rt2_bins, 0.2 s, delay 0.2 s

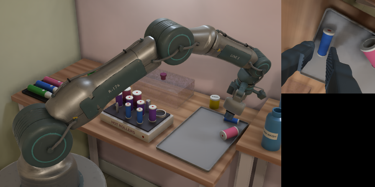R 697 -221 42, 2 27 -96, -98 -16 -7, 27. Base. Camera -367 -624 780, 68 53 -51, 60 -80 -2

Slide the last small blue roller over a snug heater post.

0 128 128 122 128 128 128 179 128 128 128
